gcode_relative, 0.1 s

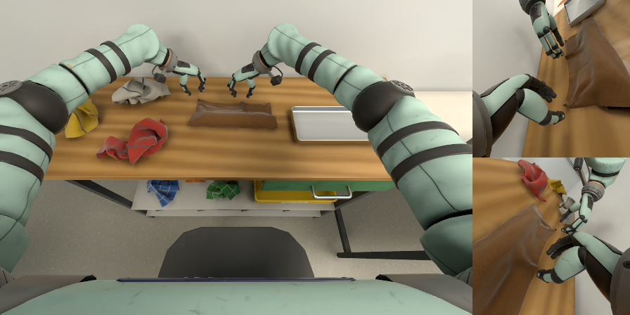R 615 -19 897, 1 3 -100, 16 99 3, 34, tips 12 16 104, 18 62 105, 4 63 105. L 635 144 895, -5 -3 -100, -48 87 0, 30, tips 12 -18 104, 18 -61 105, 3 -61 105. Base. Head 0 55. Camera 127 0 1354, 47 0 -88, 0 -100 0

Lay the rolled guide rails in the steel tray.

T1 G91 G1 X-1.5 Y-1.3 Z1.1 A0.0 B0.3 C-2.0 S34.6
T1 M100 (thumb) 0.2 -1.1 0.0
T2 G91 G1 X-2.5 Y-1.4 Z1.2 A-0.1 B0.0 C1.5 S30.3
